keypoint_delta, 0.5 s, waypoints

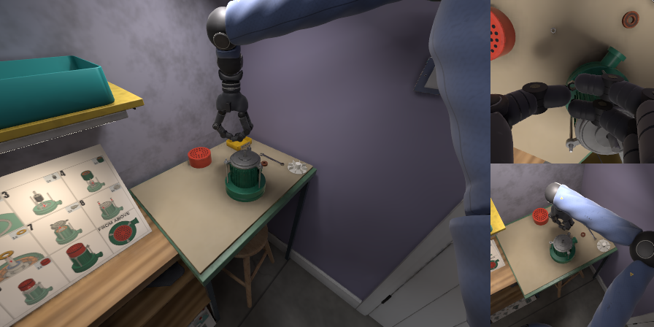R -46 356 638, 0 100 -1, 98 0 -22, 0, tips 0 -13 159, 15 12 161, -15 6 159. Base. Head -8 36. Camera 536, 0 60 80, 100 0 0

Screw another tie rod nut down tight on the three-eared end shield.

R513595572502500509498500500t500504498i500494497m500501500 B500500500 E500500
